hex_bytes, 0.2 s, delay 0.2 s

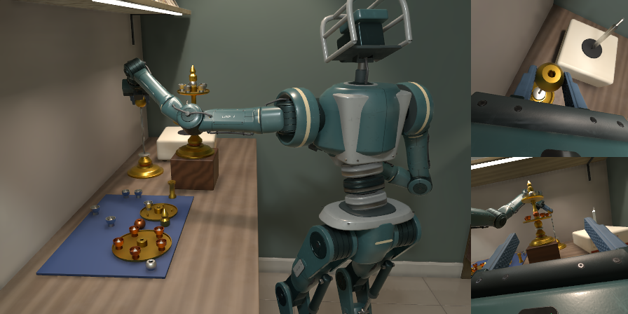R 227 366 1467, -91 -38 17, 18 -1 98, 110. L -375 275 1548, -12 67 73, 99 0 16, 42. Base. Camera 577, 0 31 95, 100 0 0

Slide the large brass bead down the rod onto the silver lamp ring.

8008008008008008000007EB7FC81F800800800B29800800800
